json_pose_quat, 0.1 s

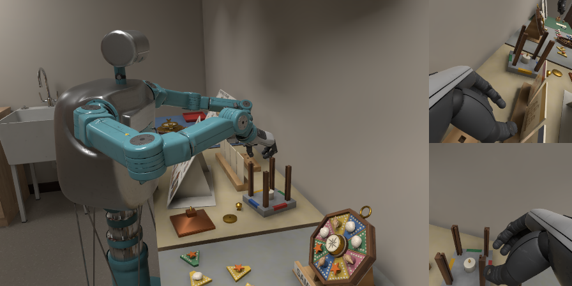R 553 -87 258, -16 55 -82, 96 27 -1, 29, tips 15 25 125, 21 68 125, 4 69 125. L 467 380 139, -49 -61 -62, -85 50 18, 15, tips 15 -26 124, 16 -68 125, 6 -44 74. Base. Camera 566 -1136 648, -14 94 -32, 99 14 -4
{"right": {"position": [0.553, -0.087, 0.258], "rotation": [0.241, -0.578, -0.759, -0.178], "gripper": 0.029, "thumb": [0.015, 0.025, 0.125], "index": [0.021, 0.068, 0.125], "middle": [0.004, 0.069, 0.125]}, "left": {"position": [0.467, 0.380, 0.139], "rotation": [0.411, 0.479, -0.762, 0.142], "gripper": 0.015, "thumb": [0.015, -0.026, 0.124], "index": [0.016, -0.068, 0.125], "middle": [0.006, -0.044, 0.074]}, "base": [0.000, 0.000, 0.000]}

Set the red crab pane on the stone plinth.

{"right": {"position": [0.539, -0.030, 0.258], "rotation": [0.194, -0.581, -0.777, -0.141], "thumb": [0.015, 0.024, 0.125], "index": [0.021, 0.066, 0.125], "middle": [0.004, 0.068, 0.125]}, "left": {"position": [0.468, 0.380, 0.139]}}
